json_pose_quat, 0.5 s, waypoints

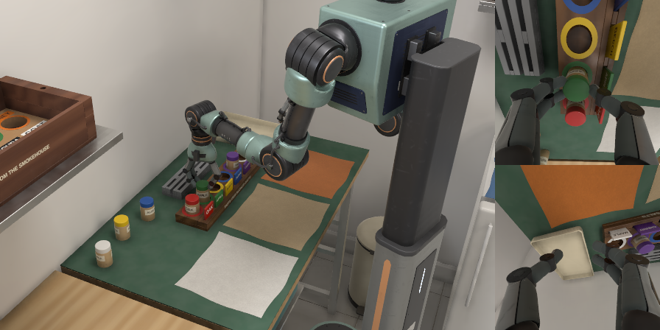R 486 -209 164, 33 4 -94, -11 99 0, 44, tips 0 -31 146, 12 30 146, -12 30 147. L 486 190 88, 0 0 -100, -95 -32 0, 32, tips 0 24 145, 12 -24 146, -12 -25 146. Base. Camera -624 1187 1106, 57 -62 -54, -72 -69 2
{"right": {"position": [0.486, -0.209, 0.164], "rotation": [0.166, -0.054, 0.985, 0.010], "gripper": 0.044, "thumb": [0.000, -0.031, 0.146], "index": [0.012, 0.030, 0.146], "middle": [-0.012, 0.030, 0.147]}, "left": {"position": [0.486, 0.190, 0.088], "rotation": [0.001, 0.813, -0.582, -0.001], "gripper": 0.032, "thumb": [0.000, 0.024, 0.145], "index": [0.012, -0.024, 0.146], "middle": [-0.012, -0.025, 0.146]}, "base": [0.000, 0.000, 0.000]}

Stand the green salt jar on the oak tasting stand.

{"right": {"position": [0.486, -0.209, 0.165], "thumb": [0.000, -0.030, 0.146], "middle": [-0.012, 0.031, 0.147]}, "left": {"position": [0.486, 0.191, 0.079], "rotation": [0.000, 0.814, -0.581, -0.002], "gripper": 0.017, "thumb": [0.000, 0.009, 0.139], "index": [0.012, -0.011, 0.142], "middle": [-0.012, -0.011, 0.143]}}
